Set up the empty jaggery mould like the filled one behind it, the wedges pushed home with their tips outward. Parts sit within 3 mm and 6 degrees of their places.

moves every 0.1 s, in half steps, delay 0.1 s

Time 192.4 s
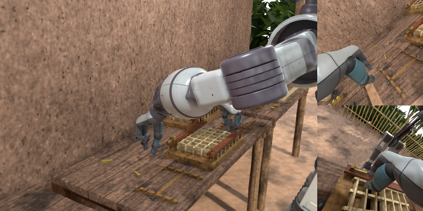C517 R599665670503600498572496431012t521536653i523581655m509554592e673582724 L496635544500600500569500427011t521464653i523420655m509446593e553541423

R516500525
R515500523502500501500i500499500
R512502519
R511506517
R510508514i500498499
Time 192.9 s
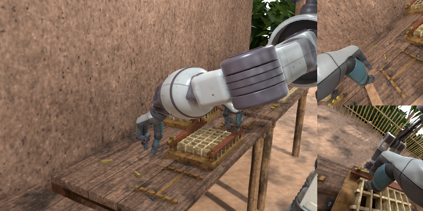C517 R602665675503600498572497431012t521536653i523582655m509554592e677580725 L496634544500600500569500427011t521464653i523420655m509446593e553541423

R509508512i500497499
hold
R504502506i500498500
hold
R501502503
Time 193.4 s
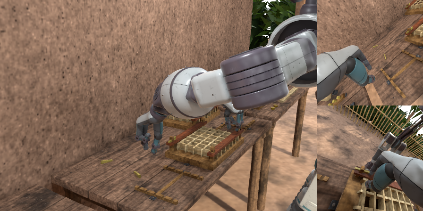C517 R603666677503600498572497431012t521536653i523581655m509554592e679580725 L496634544500600500569500427011t521464653i523420655m509446593e553541423

hold
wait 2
R505498493
R509496486
R516498485
R524500487
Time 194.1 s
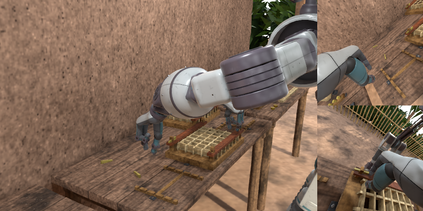C517 R604666676503600498572497431011t521536653i523579655m509554592e680580725 L496634544500600500569500427011t521464653i523420655m509446593e553541423

R526502499i500501500
R523504508
R516504514
R510504512
hold
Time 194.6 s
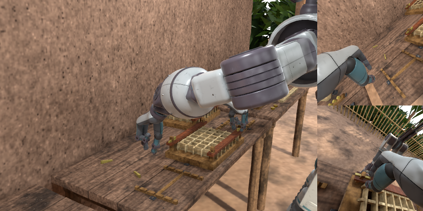C517 R610666676503600498573497431011t521536653i523580655m509554593e684579725 L496634544500600500569500427011t521464653i523420655m509446593e553541423

hold
hold
Rt500501500i500499500
Rt500504500i500495500
Rt500504500
Rt500504500i501495500
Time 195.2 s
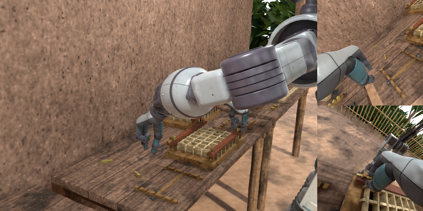C517 R610666677503600498573497431008t521538653i523577655m509554593e685579725 L496634544500600500569500427011t521464653i523420655m509446593e553541423

Rt500504500i501495500
Rt500504500i501495500
Rt500504500i500499500
Rt500504500i500500499
Rt500504500
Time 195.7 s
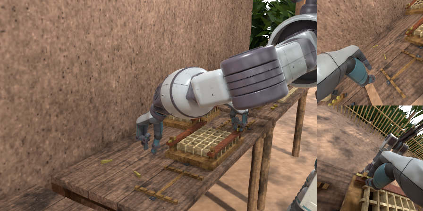C517 R610666677503600498573497431000t522544653i524573655m509554593e685579725 L496634544500600500569500427011t521464653i523420655m509446593e553541423

Rt500501499i500497499
Rt501509497i502489497m500500498
Rt502518493i503479493m500499496
Rt503526490i505473489
Rm500500496
Rt503526490m500500496
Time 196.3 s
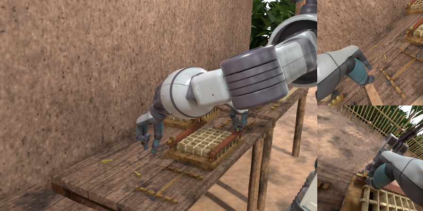C517 R610666677503600498573497431000t522546653i525568654m509554589e685579725 L496634544500600500569500427011t521464653i523420655m509446593e553541423

Rm500500496
Rm500500496
hold
Rm500500496
hold
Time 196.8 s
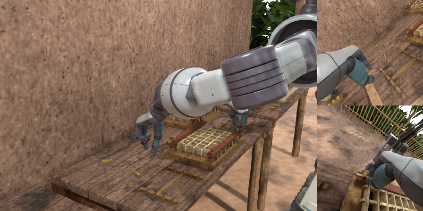C517 R610666677503600498572497431000t521546653i525568654m509554583e685578725 L496634544500600500569500427011t521464653i523420655m509446593e553541423

hold
R498500499m500501498
R499500497
R497500497
R498500495
R496500494
hold
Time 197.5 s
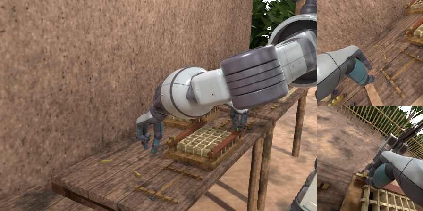C517 R610666677503600498572497431000t522546653i525568654m509555579e685579725 L496634544500600500569500427011t521464653i523420655m509446593e553541423

hold
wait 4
R499500497t502522492i503480492m500501499
R498500499t502519493i503483493e497494503
R498500499500500500500t502517494i503485494
R500500500t501512496i502490496
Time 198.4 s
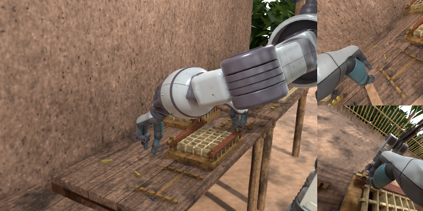C517 R610666677503600498573497431000t522546653i525568654m509556578e684578725 L496634544500600500569500427011t521464653i523420655m509446593e553541423

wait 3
Rt501506498i501494498
Rt501500500i500499500
Rt500499500i500501500
hold
Rt500499500i500501500
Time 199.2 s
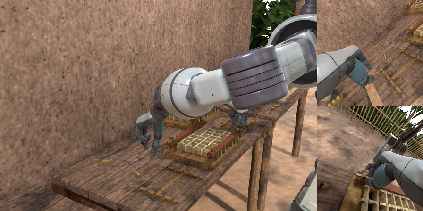C517 R610666677503600498572497431000t522544653i525570654m509556578e684578726 L496634544500600500569500427011t521464653i523420655m509446593e553541423

Ri500501500
Rt500495500i499505500m500500501
Rt500493500i498510500m500500502
Ri498510500m500498509
Rt500496500i499505500m500496508
Rm500499508
Rm500501505
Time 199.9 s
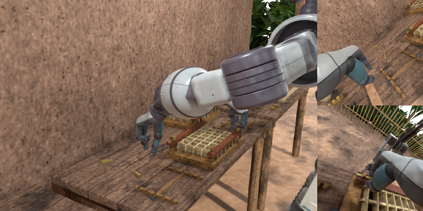C517 R610666677503600498572497431010t521537653i523581654m509554586e684578726 L496634544500600500569500427011t521464653i523420655m509446593e553541423

Rm500502505
Rm500500503
R500496500m500500502
R500488500
R499478502
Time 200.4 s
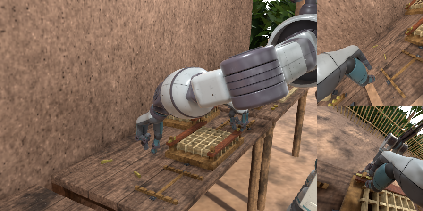C517 R610666677503600498572497431011t521536653i523581654m509554592e684578726 L496634544500600500569500427011t521464653i523420655m509446593e553541423

R500468500
R500470500
R501482498
R500496500
hold
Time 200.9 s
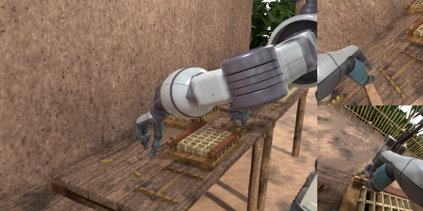C517 R610660677503600498572497431011t521536653i523581654m509554592e685576726 L496634544500600500569500427011t521464653i523420655m509446593e553541423

hold
R499500497 L489496513
R497498497 L477494528
R495494496 L458496551
R493488495 L441498568
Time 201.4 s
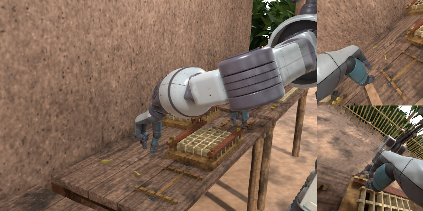C517 R610660677503600498572497431011t521536653i523581654m509554592e685576726 L494634546500600500569500427011t521464653i523420655m509446593e551543424

R495474496 L426498588
R496456499 L418496598
R498432506500504500500 L413496605501500503500
R497414514500512500500e518460509 L412498607e419544594
R493408536500530500500e535450508 L412502607502500505500e426538599
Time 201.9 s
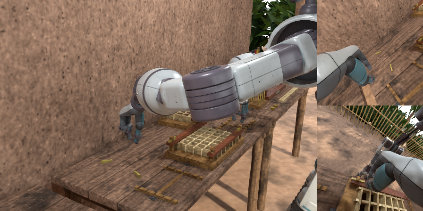C517 R609651676503600498572497431011t521536653i523581654m509554592e686573727 L476633568500600500569500427011t521464653i523420655m509446593e532555441

R487416559500550500500 L411506606504500506500e432536601
R483448577500564500500 L413524605e440542602
R481480582500570500500 L417544600502500505500e447546604
R478496585499572502500 L424570592e457550601
R478498585499572502500 L431588579e466552598
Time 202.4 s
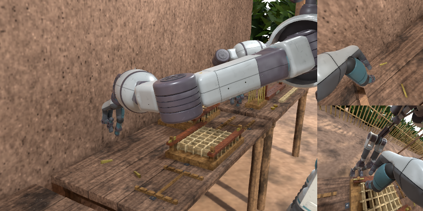C517 R605635690502600498537498407011t521536653i523581654m509554592e697563728 L454637594498600502568503427011t521464653i523419655m509446593e515565468

R480502584499572502500 L441606568e477556594
R478500584501572503500 L446608561e485556588
R478500584501572503500 L453602553e489552583
R480502584502572501500 L460594545e494548575
R480502584502572501500 L466572535e499536561
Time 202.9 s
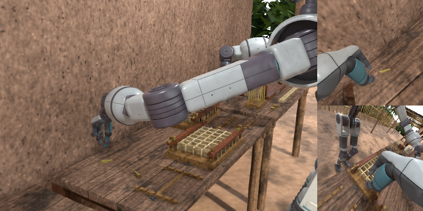C517 R600634711501600498476498403011t521536653i523581654m509554592e709559726 L440661612498600502568503427011t521464653i523419655m509446593e509578492

R480500584503572503500 L473558527e501528549
R481502582503572503500 L484544515501498503500e504522531
R481504581502572501500 L494534506e503516516
R480502578502568501500
R482502574502562501500 L498504499
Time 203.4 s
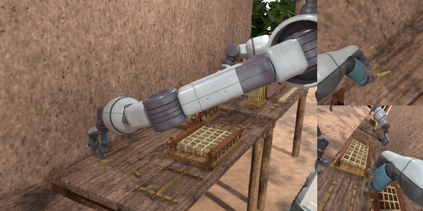C517 R595634732501600499424500435011t521536653i523581654m509554592e716555724 L434675619497600503569504428011t521464653i523419655m509446593e508585504

R484502562501552503500
R486504550502544501500
R491506537504534501500
R493510525504522501500
R498508512502512501500
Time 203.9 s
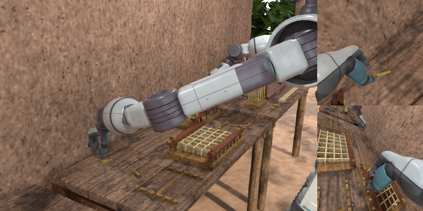C517 R591634747500600499404500474011t521536653i523581654m509554592e718554723 L434675619497600503569504428011t521464653i523419655m509446593e508585504

hold
hold
R500502500
hold
hold
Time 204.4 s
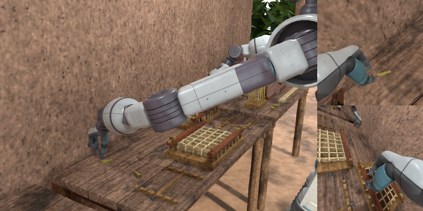C517 R590635749500600500402500479011t521536653i523581654m509554592e719554723 L434675619497600503569504428011t521464653i523419655m509446593e508585504

hold
L510518508t500496500i500503500
L519536513t500494500i500505500
L521548514499500497500t500494500
L510540508t500495500i501505500
L502526505t500495500i501505500
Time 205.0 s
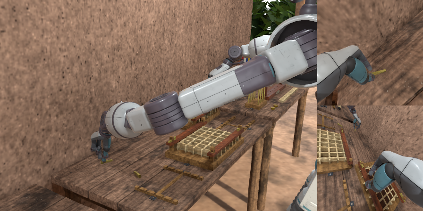C517 R590636748500600500402500479011t521536653i523581654m509554592e719554723 L437682621498600503569503428003t522458654i524424655m509446593e509588506

L500518500t500495500i501505500
L502508501t499495500i500505500
Lt500499500i500502500
Lt501495498i501505498m500500499
Lt502490496i502511496m500501496
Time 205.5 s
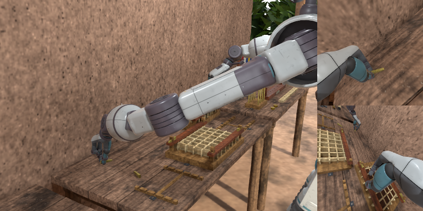C517 R590635748500600500402500479011t521536653i523581654m509554592e719554723 L437685622498600503569504428000t521454654i524428656m509446593e510590508

Lt502486495i502514495
Lm500500496
Lm500500496
Lm500500496
Lm500500496
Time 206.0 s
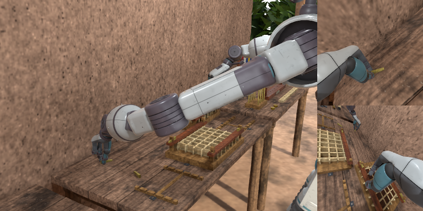C517 R590635749500600500402500479011t521536653i523581654m509554592e719554723 L437685621498600503569503428000t521453653i524430655m509446587e510590508

L500492500
L500474500m500500496
L502448501500502500500
L506428500500506500500m500500497e489462477
L522412499500514500500m500499497e489450466
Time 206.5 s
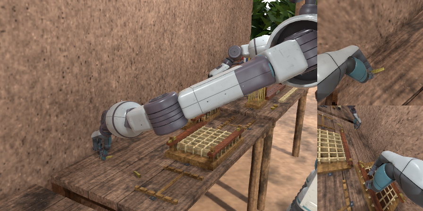C517 R590635749500600500402500479011t521536653i523581654m509554592e719554723 L437678622498600503568504427000t521453653i524430655m509446581e509589506

L542398502500524500500e488444455
L569404504501540498500
L596426505499556497500
L615452505499568497500
L623478506499572497500
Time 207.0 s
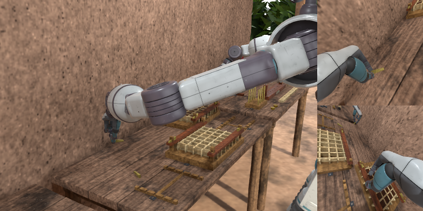C517 R590635748500600500402500479011t521536653i523581654m509554592e719554723 L453657622497600503542504409000t521453653i524430655m509445579e507577495

L623496506499574496500
L623500506499574496500e503508497
L623498508499574496500e502510505
L625500507499574497500e502512513
L625502507499574497500e500518523
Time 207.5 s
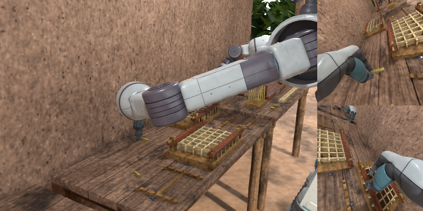C517 R590635749500600500402500479011t521536653i523581654m509554592e719554723 L484655623499600503480503402000t521453653i524430655m509445579e508576491

L625502507499574497500e497518531
L624502509499574496500e494518540
L625502507499574497500e493516549
L624500509499574497500e492516557
L624498509499574497500e493514566
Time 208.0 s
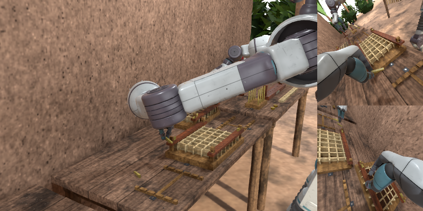C517 R590635749500600500402500479011t521536653i523581654m509554592e719554723 L515655624500600502426502433000t521453653i524430655m509445579e508580498

L627502508497574497500e494516575
L627502508496572499500e494514581
L627502508498572499500e497514586
L625502507498572499500e500516594
L619498507498570499500e503514597
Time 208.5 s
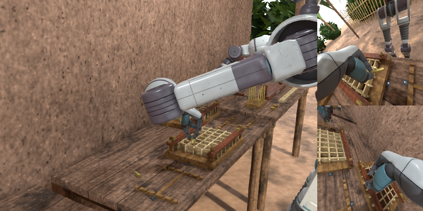C517 R590636749500600500402500479011t521536653i523581654m509554592e719554723 L546655625501600501401501489000t521453653i524430655m509445579e507583515

L611500506498564499500e506514596
L595502507498556499500e509512588
L581500506498548499500e512508579
L564504504498538499500e513508564
L551514501498530499500e512512549
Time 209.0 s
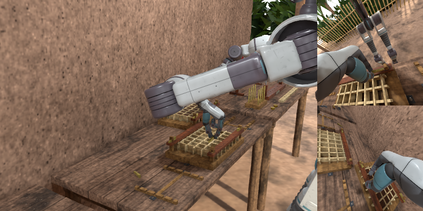C517 R590635749500600500402500479011t521536653i523581654m509554592e719554723 L570655626501600500408501538000t521453653i524430655m509445579e508586536

L534522500498520499500e509516533
L515522499e507512515
L504516501
L500510500
L500504500
